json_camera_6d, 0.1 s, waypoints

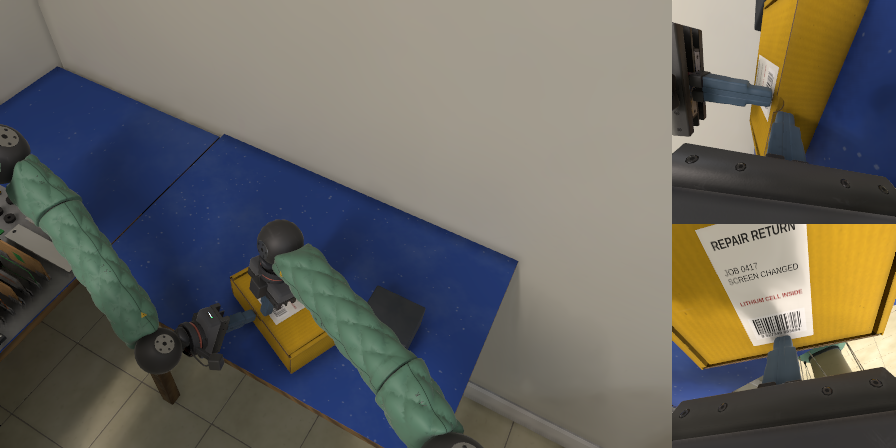R -148 182 1212, -21 70 68, 60 64 -48, 0. L -189 200 1223, 73 -21 65, -32 74 60, 0. Base. Camera 1154, 5 -62 -78
{"right": {"position": [-0.148, 0.182, 1.212], "rotation": [0.769, -0.311, 0.558, 0.604, 0.638, -0.477], "gripper": 0.000}, "left": {"position": [-0.189, 0.200, 1.223], "rotation": [0.605, 0.641, -0.473, -0.315, 0.738, 0.597], "gripper": 0.000}, "base": [0.000, 0.000, 0.000]}

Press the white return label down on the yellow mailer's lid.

{"right": {"position": [-0.147, 0.175, 1.205], "rotation": [0.763, -0.315, 0.564, 0.611, 0.636, -0.472], "gripper": 0.000}, "left": {"position": [-0.189, 0.197, 1.222], "rotation": [0.604, 0.642, -0.473, -0.316, 0.737, 0.597], "gripper": 0.000}, "base": [0.000, 0.000, 0.000]}
